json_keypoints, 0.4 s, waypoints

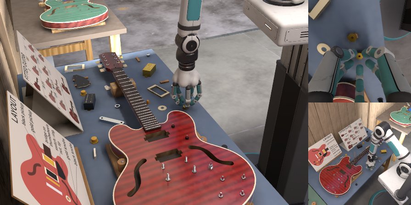R 425 70 37, 0 0 -100, -51 86 0, 28, tips 0 -22 147, 21 -7 146, 13 18 147, -13 18 147, -21 -7 146. Base. Camera 691 1168 802, -11 -82 -56, -99 15 -3
{"arm": {"points": [425.1, 69.6, 157.0, 436.9, 49.0, 37.0, 412.5, 90.1, 37.0], "thumb": [0.0, -22.0, 146.6], "index": [20.6, -7.0, 146.4], "middle": [12.7, 17.7, 146.9], "ring": [-12.7, 17.7, 146.9], "little": [-20.7, -7.0, 146.4]}, "base": [0.0, 0.0, 0.000]}

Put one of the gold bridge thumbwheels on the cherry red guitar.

{"arm": {"points": [425.0, 69.0, 137.3, 437.0, 48.3, 17.2, 412.5, 89.6, 17.3], "thumb": [0.0, -22.5, 146.6], "index": [21.0, -7.0, 146.6], "middle": [12.8, 18.1, 147.1], "ring": [-12.8, 18.1, 147.1], "little": [-21.0, -7.0, 146.6]}}
